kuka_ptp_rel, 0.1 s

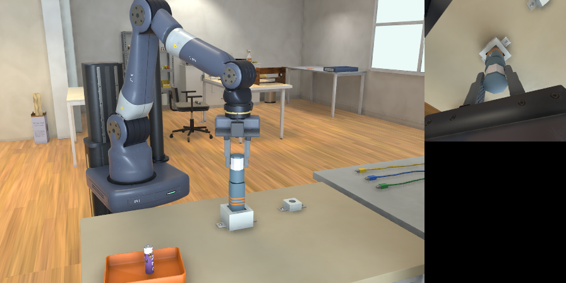R joints -18 26 85 0 69 56, 475 131 174, 0 0 -100, 63 78 0, 36. Torso joints 502. Camera 1214 -432 480, -81 53 -26, 55 83 -1

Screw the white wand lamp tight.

PTP_REL {A1 0.17, A2 0.10, A3 -0.12, A4 0.35, A5 0.20, A6 10.94}
GRIP(1.4)
